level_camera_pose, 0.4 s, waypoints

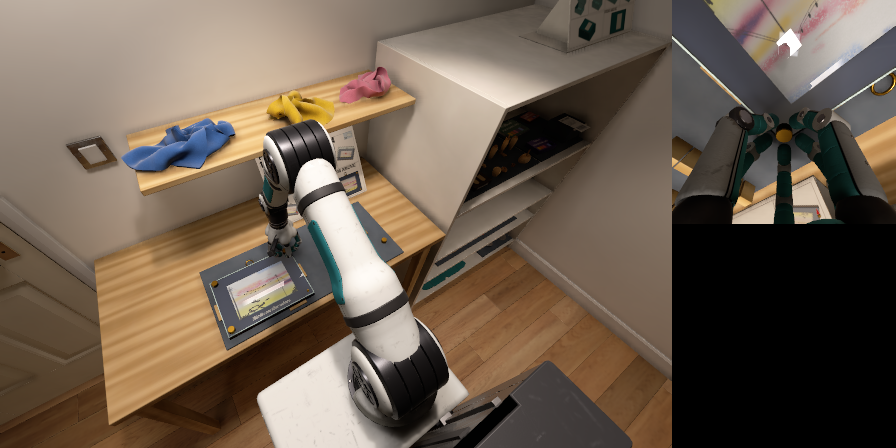R -182 865 602, 0 100 0, -46 0 89, 30, tips 0 -23 147, 22 -7 147, 13 18 146, -13 19 146, -22 -7 147. Base. Head -32 50. Camera 911, 0 77 64, 100 0 0
R454716400500600500454500589030t500500500i500500500m500500500r500500500l500500500 B500500500 E500500

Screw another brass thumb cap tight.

R454716401500600500403500525030r499500500l499500500 E501500
